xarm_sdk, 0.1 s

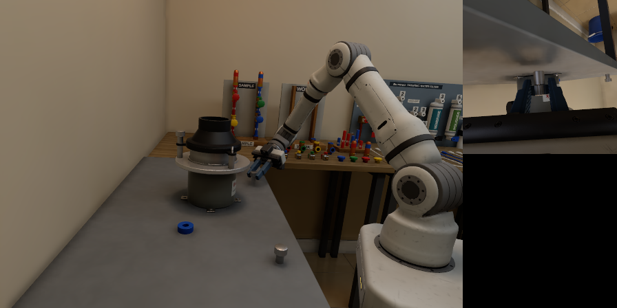R 511 -200 858, 28 82 -50, -95 32 0, 24. Camera 268 748 1175, 32 -91 -25, -94 -34 6
arm.set_servo_cartesian([510.5, -200.1, 857.9, 179.5, 59.9, -109.2])
arm.set_gripper_position(189)

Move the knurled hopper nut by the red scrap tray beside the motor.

arm.set_servo_cartesian([510.6, -200.1, 855.7, 179.6, 59.9, -109.1])
arm.set_gripper_position(4)
